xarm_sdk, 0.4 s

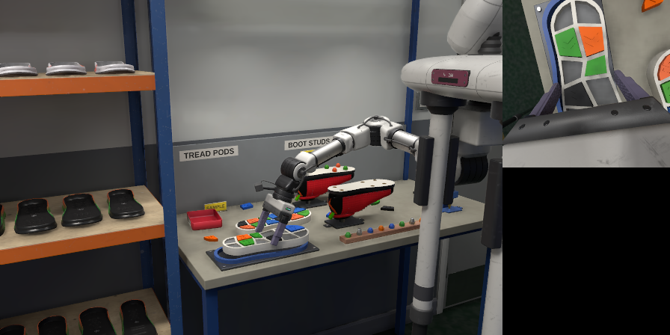R 430 516 50, -10 41 -91, 96 26 1, 98. Base. Camera -907 768 597, 96 -15 -23, -16 -99 -2
arm.set_servo_cartesian([430.2, 515.7, 49.6, 179.4, -25.1, 105.6])
arm.set_gripper_position(761)
base.move(0.0, 0.0, 0.0)

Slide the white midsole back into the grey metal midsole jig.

arm.set_servo_cartesian([430.1, 516.1, 53.8, 179.3, -25.2, 105.6])
arm.set_gripper_position(624)
